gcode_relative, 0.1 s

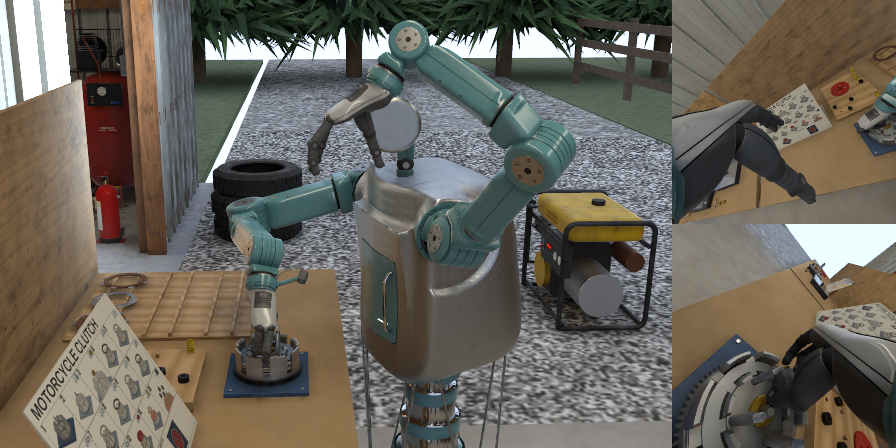R 431 113 63, 7 3 -100, 31 95 5, 10, tips 18 29 106, 19 64 108, 7 43 70. L 325 306 496, 0 0 -100, -100 0 0, 96, tips 15 12 123, 21 -106 124, 4 -106 125. Base. Camera 778 1563 776, -31 -91 -28, -95 33 0

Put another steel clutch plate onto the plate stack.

T1 G91 G1 X0.0 Y0.2 Z7.0 A0.0 B0.0 C0.0 S12.6
